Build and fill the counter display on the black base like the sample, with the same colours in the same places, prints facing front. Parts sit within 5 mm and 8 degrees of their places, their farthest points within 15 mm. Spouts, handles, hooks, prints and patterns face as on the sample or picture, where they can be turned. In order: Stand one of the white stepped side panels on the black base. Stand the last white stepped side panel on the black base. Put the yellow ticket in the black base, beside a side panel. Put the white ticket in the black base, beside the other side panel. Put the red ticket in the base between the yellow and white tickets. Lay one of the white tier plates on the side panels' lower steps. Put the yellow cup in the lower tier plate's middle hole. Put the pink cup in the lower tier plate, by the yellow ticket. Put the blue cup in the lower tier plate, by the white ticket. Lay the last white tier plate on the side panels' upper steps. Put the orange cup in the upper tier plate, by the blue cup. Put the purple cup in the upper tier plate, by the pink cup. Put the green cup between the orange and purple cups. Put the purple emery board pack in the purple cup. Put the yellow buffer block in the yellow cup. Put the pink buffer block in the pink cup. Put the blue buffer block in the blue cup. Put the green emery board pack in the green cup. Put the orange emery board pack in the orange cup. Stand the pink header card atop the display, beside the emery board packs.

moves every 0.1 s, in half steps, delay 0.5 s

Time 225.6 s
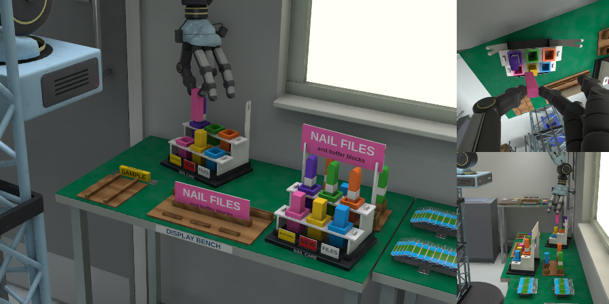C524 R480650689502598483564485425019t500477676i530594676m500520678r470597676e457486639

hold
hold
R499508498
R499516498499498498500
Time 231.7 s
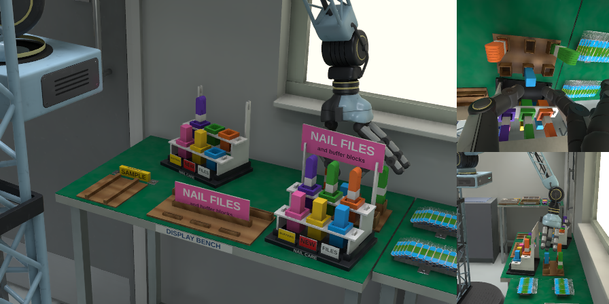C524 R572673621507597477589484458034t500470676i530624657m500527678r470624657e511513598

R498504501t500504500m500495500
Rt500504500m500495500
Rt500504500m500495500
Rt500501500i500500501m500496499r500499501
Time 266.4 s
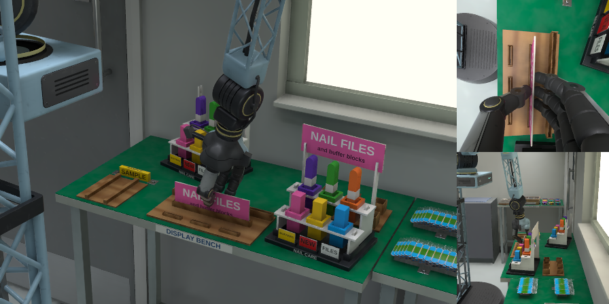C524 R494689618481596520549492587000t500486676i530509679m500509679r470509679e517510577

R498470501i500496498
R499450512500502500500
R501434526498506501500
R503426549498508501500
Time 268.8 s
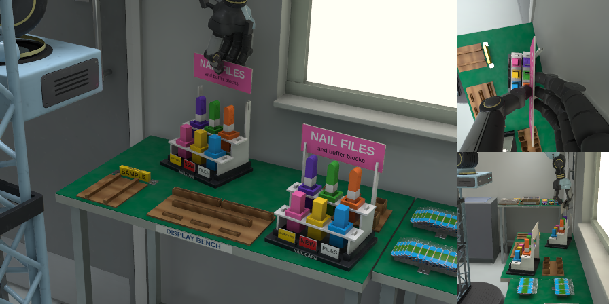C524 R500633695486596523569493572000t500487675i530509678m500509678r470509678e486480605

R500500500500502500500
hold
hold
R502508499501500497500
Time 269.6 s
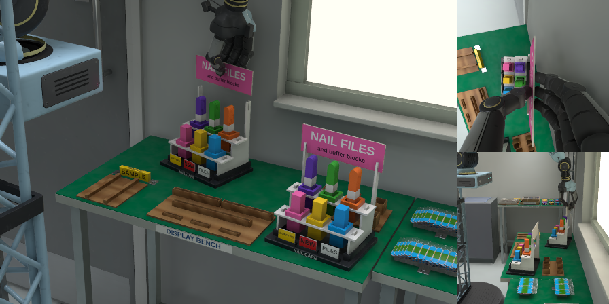C524 R500636698487596523569492572000t500487675i530509678m500509678r470509678e486483608

R500520500
R500520500
R500522500
R500520500
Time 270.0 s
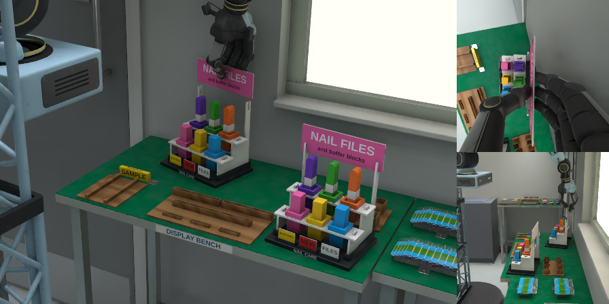C524 R501640698489596524570490571000t500487675i530509678m500509678r470509678e487485610

R500516500
R500508500
hold
hold
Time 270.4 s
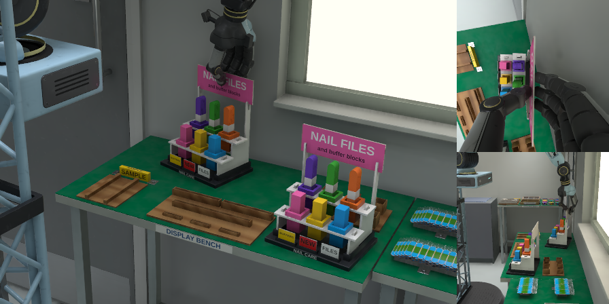C524 R501644698489596524570490571000t500487675i530509678m500509678r470509678e488488611

R500502500t500505498i500498499
Rt500502500i500499500m500499500r500499500
Rt500499500i500501500m500501500r500501500
hold
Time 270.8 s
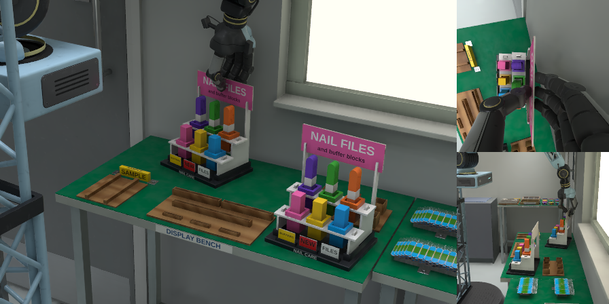C524 R501647698489596524570490571000t500487675i530509678m500509678r470509678e489489612

Rt500499500i500501500m500501500r500501500
Rt500499500i500501500m500501500r500501500
Rt500497500i500503500m500503500r500503500
R500498500t500495500i500504500m500504500r500504500
R500488500i500504500m500505500r500504500
R499472498t500498500i500504500r500504500
R499452498t500499500i500503500
R498436495r500502500
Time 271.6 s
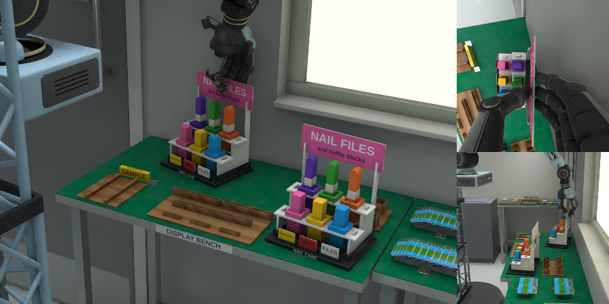C524 R501647698489596524570490571003t500485675i530511678m500511678r470511678e489489612

R488426479m500501500
R480424461e472438447
R470434443e473438440
R464452431e472444443
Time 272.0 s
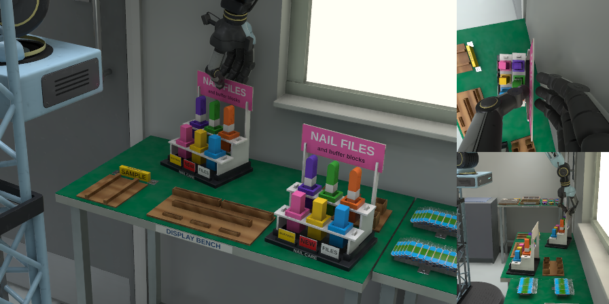C524 R501642698489596524570490571011t500481675i530516678m500516678r470516678e487485610

R466484434e480462456
R473510444e495482474
R482522466e505498491
R493520485e507506501
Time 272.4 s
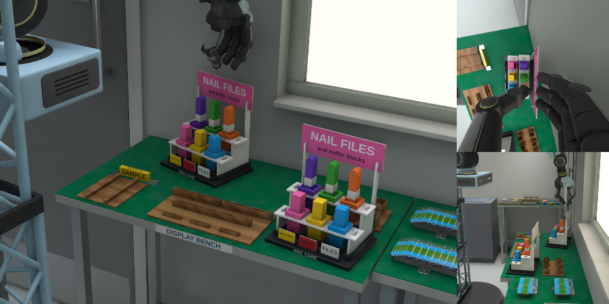C524 R497626690489596524570490571012t500481675i530517678m500517678r470517678e481472600

R498514496e506508504
Re503504501
hold
hold
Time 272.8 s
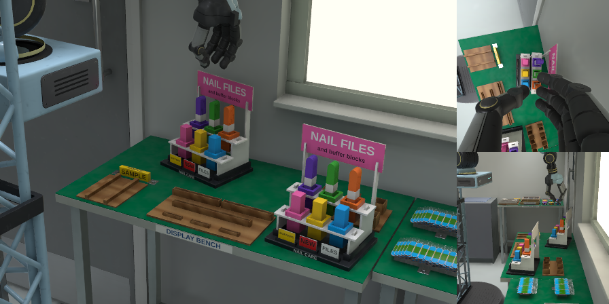C524 R491626678489596525570490571012t500481675i530517678m500517678r470517678e478467594

hold
hold
hold
hold
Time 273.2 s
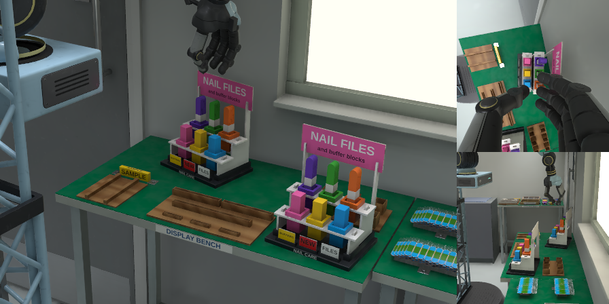C524 R491628678489596524570490571012t500481675i530517678m500517678r470517678e479468594

hold
hold
hold
hold
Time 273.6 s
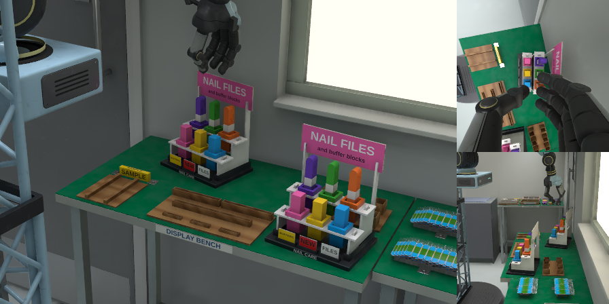C524 R491628678489596524570490571012t500481675i530517678m500517678r470517678e479468594

hold
hold
hold
hold
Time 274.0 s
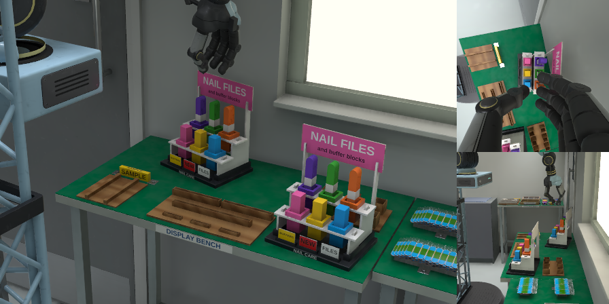C524 R491628678489596524570490571012t500481675i530517678m500517678r470517678e479468594

done
